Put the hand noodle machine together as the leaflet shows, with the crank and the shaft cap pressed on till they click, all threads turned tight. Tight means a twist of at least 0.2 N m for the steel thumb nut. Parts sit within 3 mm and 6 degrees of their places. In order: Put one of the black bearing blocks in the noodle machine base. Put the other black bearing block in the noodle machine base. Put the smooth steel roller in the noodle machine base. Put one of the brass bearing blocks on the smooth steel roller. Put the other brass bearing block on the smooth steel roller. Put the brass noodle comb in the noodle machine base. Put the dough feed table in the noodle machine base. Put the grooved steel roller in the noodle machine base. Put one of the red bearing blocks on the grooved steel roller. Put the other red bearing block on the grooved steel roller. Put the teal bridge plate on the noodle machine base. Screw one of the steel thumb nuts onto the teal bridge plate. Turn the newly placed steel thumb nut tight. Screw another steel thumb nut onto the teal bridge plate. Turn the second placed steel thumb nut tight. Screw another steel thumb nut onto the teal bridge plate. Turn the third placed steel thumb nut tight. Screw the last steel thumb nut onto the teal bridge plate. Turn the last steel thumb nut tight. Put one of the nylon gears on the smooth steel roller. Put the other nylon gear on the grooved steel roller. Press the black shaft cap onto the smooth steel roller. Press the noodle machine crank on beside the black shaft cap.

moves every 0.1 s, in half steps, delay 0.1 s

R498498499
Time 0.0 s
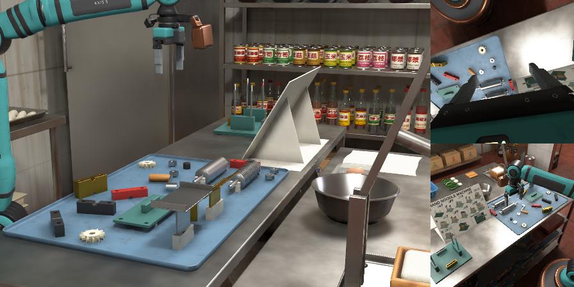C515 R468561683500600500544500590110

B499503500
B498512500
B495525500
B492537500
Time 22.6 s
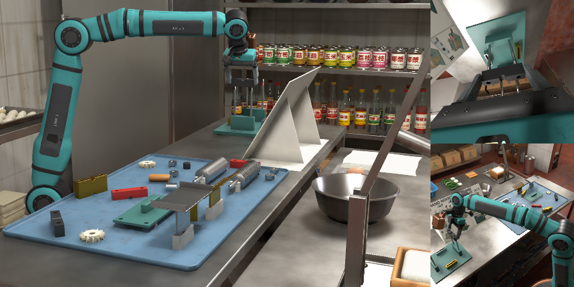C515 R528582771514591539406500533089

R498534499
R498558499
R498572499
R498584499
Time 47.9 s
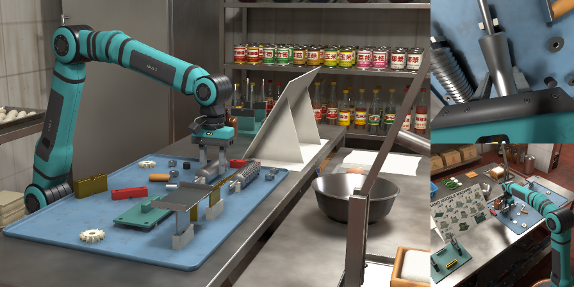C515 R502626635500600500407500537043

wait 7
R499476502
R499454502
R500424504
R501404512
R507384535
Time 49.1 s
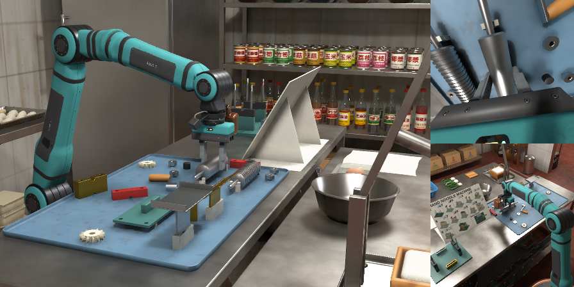C515 R502622635500600501407500537043

R512380565
R520394600
R527416631
R530438651
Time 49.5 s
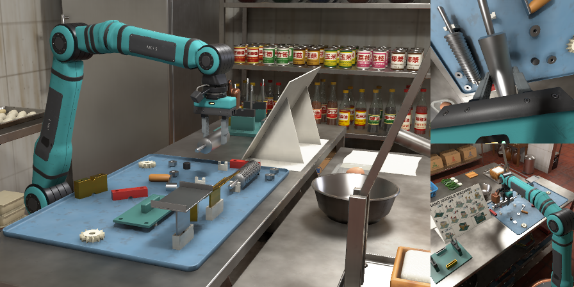C515 R504604643500600500407500537043

R532450661500498500500
R532456665
R533458666
R533458666
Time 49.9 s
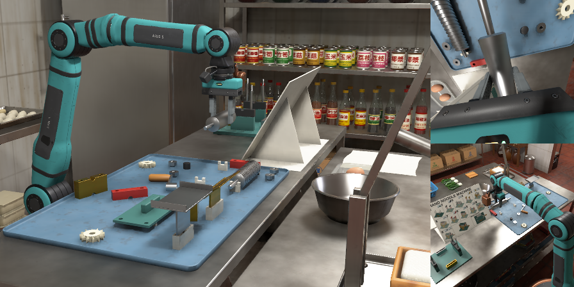C515 R509596668500600500407500536043

R533458666501498498500
R533458666
R533458666
R533458666500498500500
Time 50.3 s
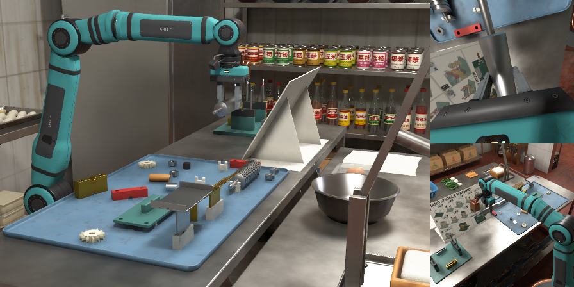C515 R514590694500600500407500536043

R533458666
R533458666
R532458665
R532458665503498499500
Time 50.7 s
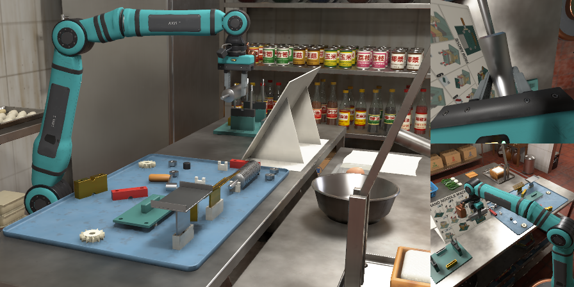C515 R520584721500600499406500535043

R532458665
R533458666
R533460666500498500500
R533460666
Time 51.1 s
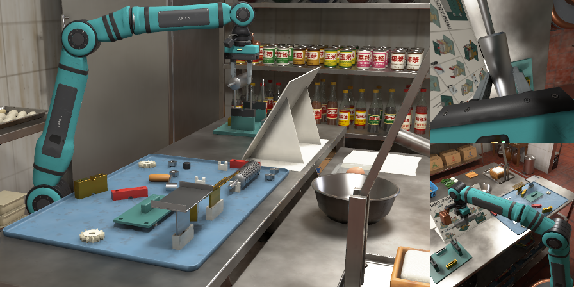C515 R526578748500600500406500535043

R532464665500498500500
R530482660
R529508648
R523548620
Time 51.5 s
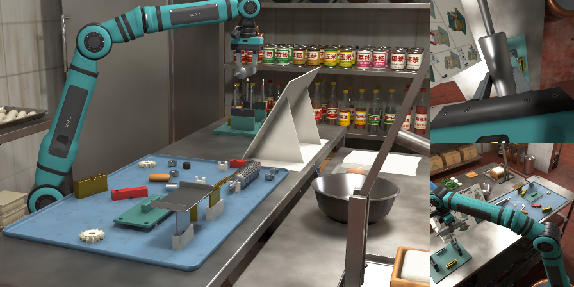C515 R531573774500600499406500534043

R518580591
R510602555
R503610529501498498500
R499600511
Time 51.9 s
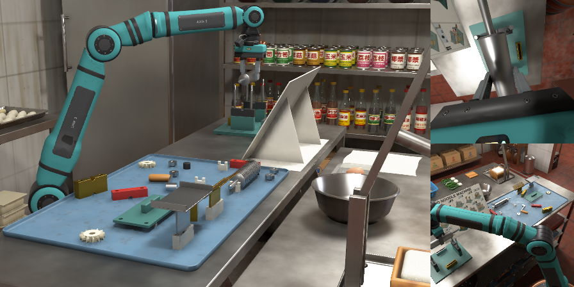C515 R535584791500600500406500534043

R498580504
R497548501
hold
hold
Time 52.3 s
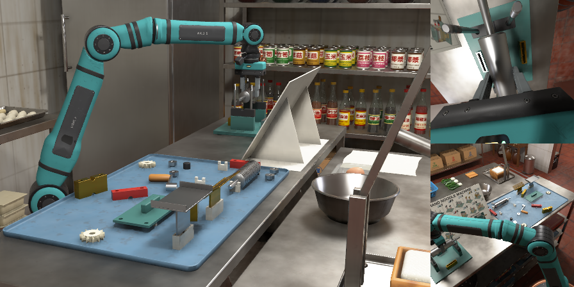C515 R535599793500600500406500533043

hold
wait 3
R496494495
hold
hold
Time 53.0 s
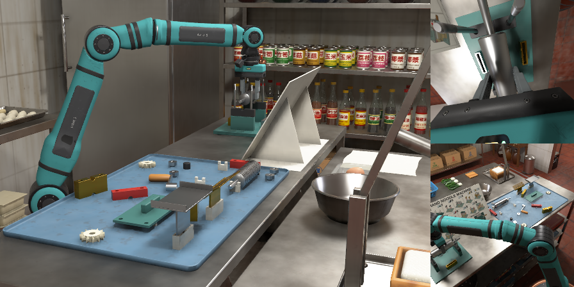C515 R535601793500600500406500533043

hold
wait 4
R496498498
R496504498
R496512498
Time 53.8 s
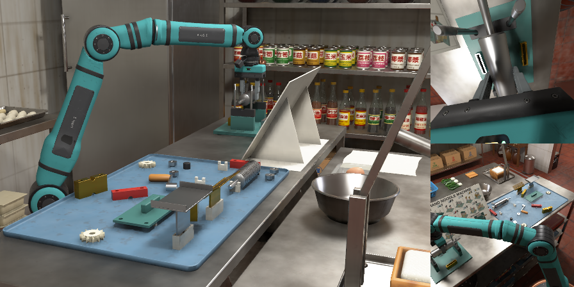C515 R535601792500600500406500533043

R496514498
R498518499
R498518499
R498518499
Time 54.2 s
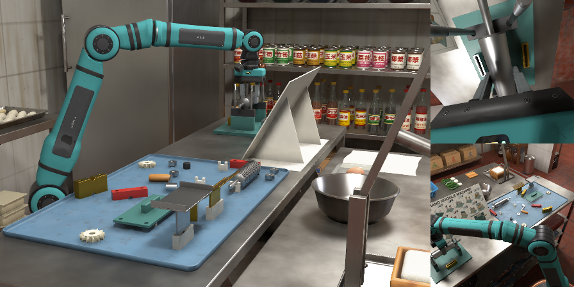C515 R535605792500600500406500533043

R496518498
R496512498
hold
hold
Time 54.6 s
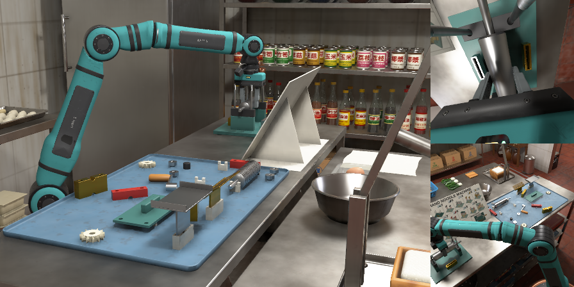C515 R535609792500600500406500533043

hold
hold
R497498501500500500510
R497498501500500500507
hold
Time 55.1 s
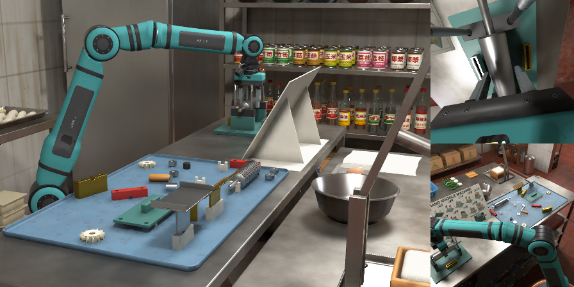C515 R535609792500600500406500533053

hold
hold
hold
R496476498
R496452498
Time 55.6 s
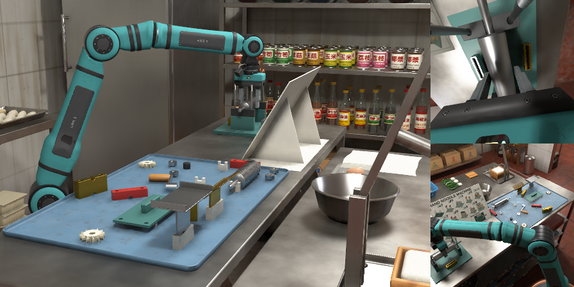C515 R535609792500600500406500533050

R498422499
R496402498
R496384495
R491372486500502500500
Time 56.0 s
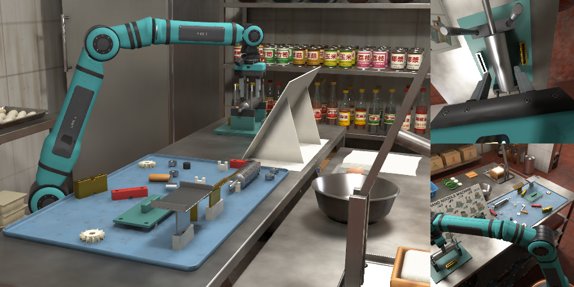C515 R535597792500600500406500533050

R479372467500508500500
R464382443500516500505
R447410412500526500500
R431440385500532500503
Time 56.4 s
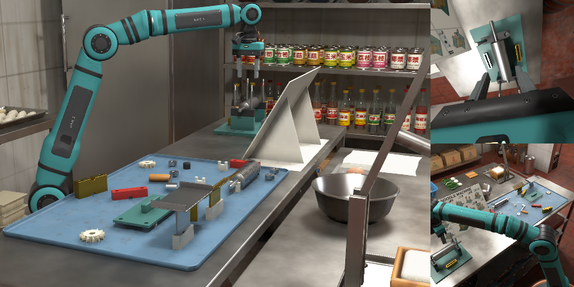C515 R532577786500600500407500538055

R422476367500538500500
R415500359500540500503
R414514357500542500500
R413520354500542500504
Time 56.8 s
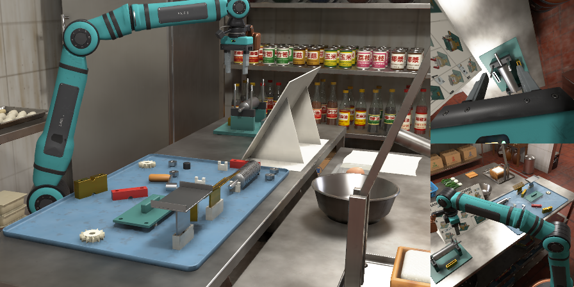C515 R520574765500600501417500556061

R413522354498542499500
R413524354497542501503
R412524353497542501500
R413524354499542502503
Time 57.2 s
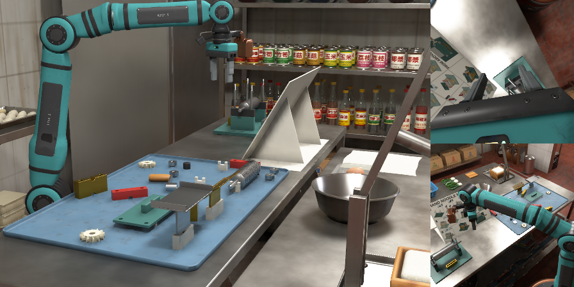C515 R506578742500600501433500574068

R413522354500542500500
R413522354498542499504
R412522353498542499500
R412524353497540501503
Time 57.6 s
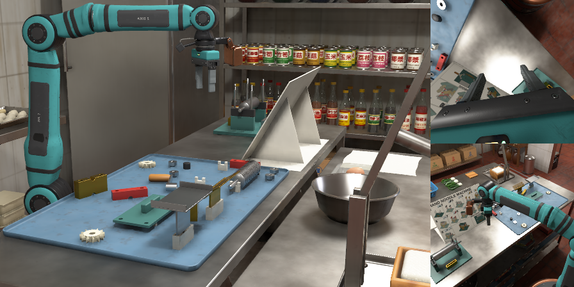C515 R493582718500600501453499588075

R413524351497540501500
R414524352497540501503
R414524352497542501500
R413524354499542502503
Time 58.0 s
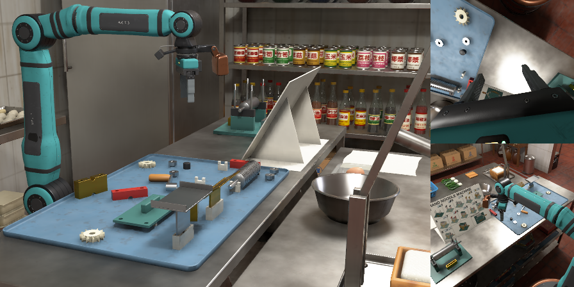C515 R479586694500600501474499597081

R413524354499542502500
R413524354497542501504
R414524352497542501500
R414524352497542501503
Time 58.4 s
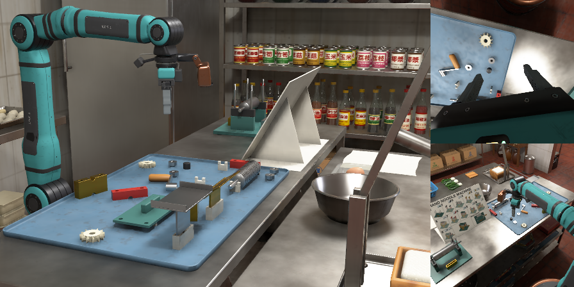C515 R465590671500600501498499600088

R414524352497542501500
R413524354497542501503
R413522354497542501500
R413522354497540501504
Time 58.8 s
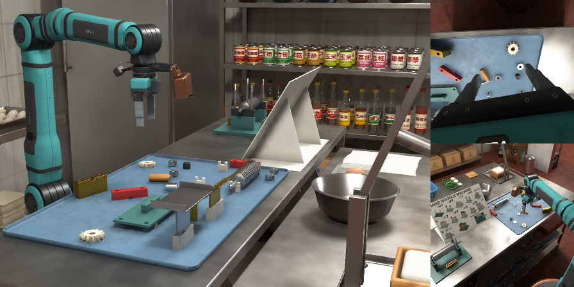C515 R452594647501600501521499598094

R414524352497540501500
R414524352499542502503
R414524352499542502500
R415526355499542502500
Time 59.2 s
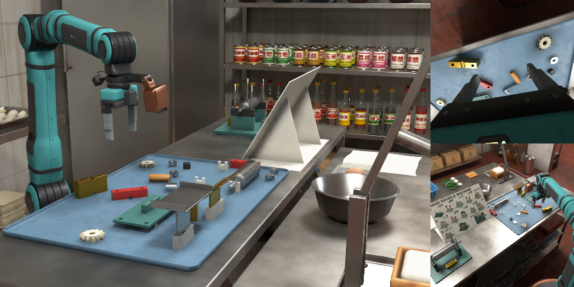C515 R438598623501600501543499590101

R421532365497538501500
R431540381497534501500
R451548416497522501500
R472552454497512501503
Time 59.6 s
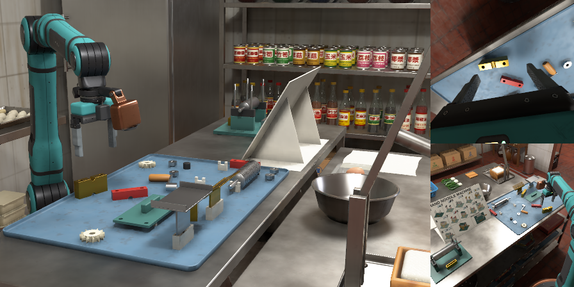C515 R426604602501600501562499579101

R489540483
hold
R498504499499500502500
hold
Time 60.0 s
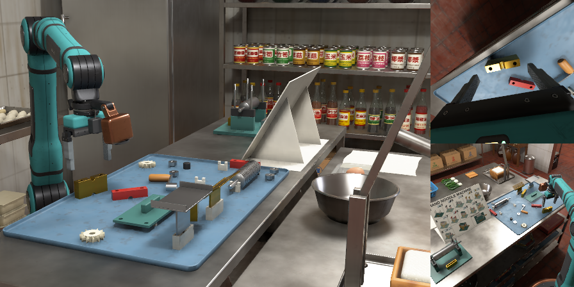C515 R424610598501600500564500577104

hold
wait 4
R501498503
R502498505
hold
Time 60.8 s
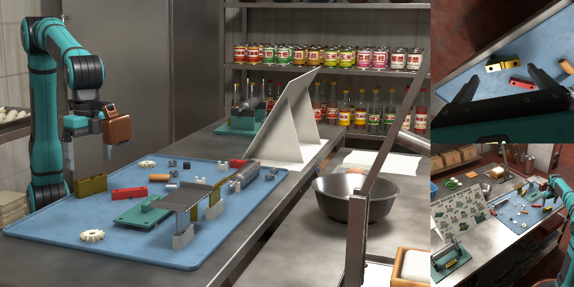C515 R424610598500600500564500577104

hold
hold
hold
R500514504
R499532506
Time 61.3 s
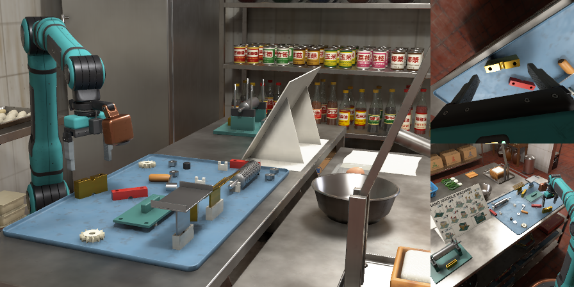C515 R424610598500600500564500577104

R499550506
R498556504
R498552504
R498542504
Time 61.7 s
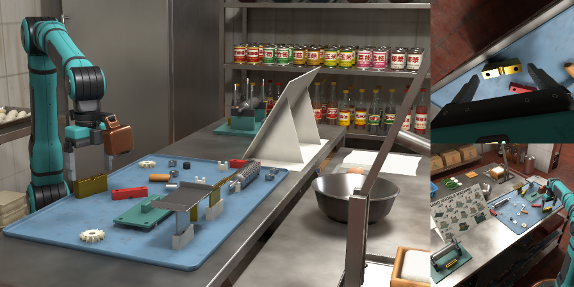C515 R424618599500600500564500577104

R498524504
hold
hold
R501498503498500499460
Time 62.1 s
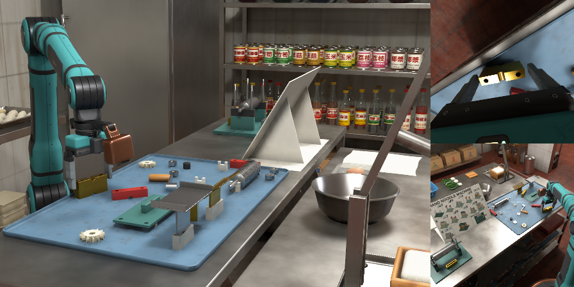C515 R424623599500600500564500577104

R501498503498500499460
R501498503500500500460
R501498503500500500490
R499498502500500500490
